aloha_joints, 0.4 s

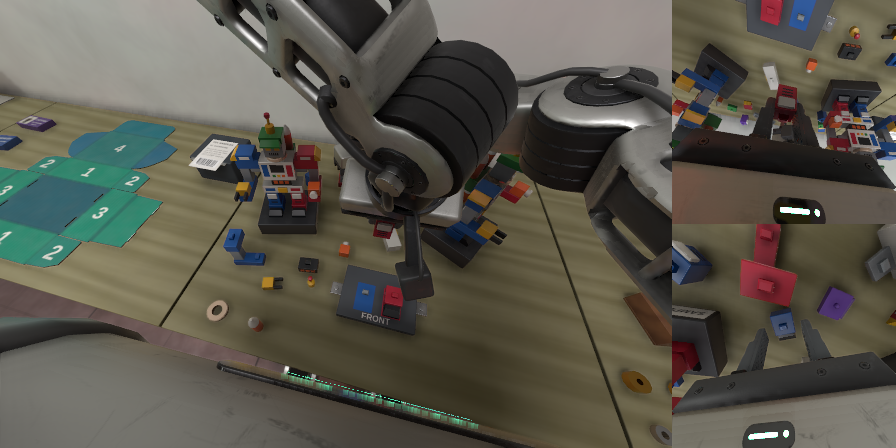R joints 90 -8 -113 49 -75 73 20, 522 47 48, 1 0 -100, 55 -83 0, 47. L joints 127 6 -108 126 -89 69 -63, 324 -13 192, 41 0 -91, 1 100 0, 25. Torso joints 371. Base. Head 12 54. Camera 111 15 455, 58 12 -81, 21 -98 0
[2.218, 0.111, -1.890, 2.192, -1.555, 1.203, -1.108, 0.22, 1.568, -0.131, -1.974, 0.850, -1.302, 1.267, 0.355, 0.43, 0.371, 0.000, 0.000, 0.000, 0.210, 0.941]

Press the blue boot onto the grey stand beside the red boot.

[2.111, -0.162, -1.936, 2.156, -1.693, 1.175, -0.841, 0.01, 1.568, -0.131, -1.974, 0.849, -1.302, 1.267, 0.354, 0.43, 0.371, 0.000, 0.000, 0.000, 0.209, 0.941]
